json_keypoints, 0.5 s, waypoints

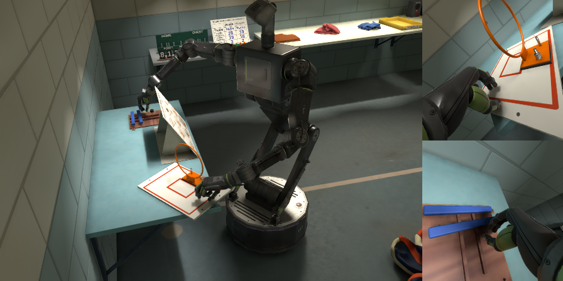R 288 -755 758, 1 0 -100, 29 -96 0, 14, tips 15 34 124, 23 64 125, 6 63 125, -10 40 65, -21 39 59. L 631 137 739, 26 -31 -91, -57 71 -41, 30, tips 15 -25 124, 24 -69 125, 6 -70 125, -10 -40 66, -22 -39 59. Base. Camera 1428 1037 1724, -59 -62 -51, -70 71 -6
{"right": {"points": [287.5, -755.3, 877.6, 283.2, -738.9, 757.6, 293.1, -771.8, 757.6], "thumb": [15.3, 34.1, 123.6], "index": [23.5, 63.7, 125.1], "middle": [6.5, 63.3, 124.9], "ring": [-9.8, 40.2, 65.5], "little": [-21.2, 39.0, 59.0]}, "left": {"points": [598.8, 174.4, 848.0, 616.4, 154.2, 728.4, 644.7, 118.9, 748.8], "thumb": [15.0, -24.8, 123.9], "index": [24.0, -69.3, 125.3], "middle": [6.5, -69.5, 125.0], "ring": [-10.0, -40.3, 65.7], "little": [-21.6, -39.1, 59.5]}, "base": [0.0, 0.0, 0.000]}

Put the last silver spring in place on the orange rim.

{"right": {"points": [288.2, -754.2, 853.5, 283.5, -736.9, 733.4, 294.1, -772.0, 733.5], "thumb": [15.4, 30.9, 124.5], "index": [23.5, 62.2, 125.0], "middle": [6.5, 63.0, 124.8], "ring": [-9.8, 40.3, 65.8], "little": [-20.8, 38.9, 59.5]}, "left": {"points": [596.5, 174.6, 839.5, 610.1, 159.5, 717.1, 645.5, 114.3, 742.8], "thumb": [16.9, -11.8, 125.2], "index": [23.6, -69.3, 125.6], "middle": [6.5, -69.2, 125.3], "ring": [-10.5, -40.8, 65.8], "little": [-21.6, -38.8, 59.5]}, "base": [0.6, 0.2, 0.000]}
